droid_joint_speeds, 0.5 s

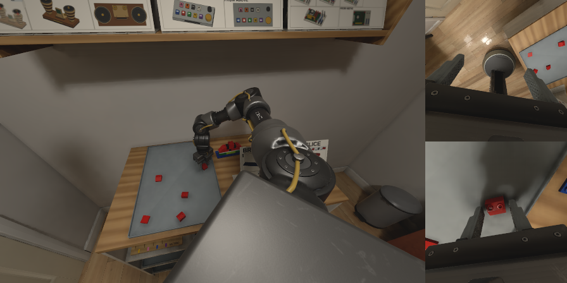R joints 83 60 -114 94 -60 -5 134, 453 -477 26, 0 0 -100, -20 -98 0, 46. L joints 137 6 -134 67 -79 56 137, 586 186 483, 0 0 -100, 0 -100 0, 110. Torso joints 806. Base. Head -54 41. Camera 100 -69 690, 44 -61 -66, -81 -58 0

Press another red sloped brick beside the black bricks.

[-0.02, 0.00, 0.01, -0.01, 0.02, 0.00, -0.02, 1.00, 0.00, 0.00, 0.00, 0.00, 0.00, 0.00, 0.00, 0.00, 0.000, 0.000, 0.000, 0.000, 0.00, 0.00]
